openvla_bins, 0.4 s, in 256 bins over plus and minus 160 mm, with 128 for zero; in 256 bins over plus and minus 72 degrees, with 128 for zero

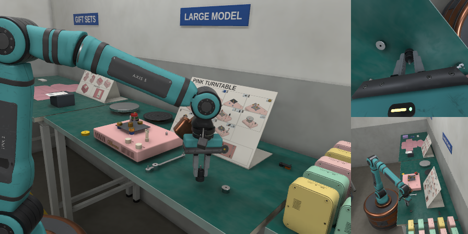R 78 172 821, -3 95 30, -99 0 -11, 20. Base. Camera 460, 3 -95 -30

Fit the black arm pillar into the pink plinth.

101 85 189 128 128 128 0 128 128 128
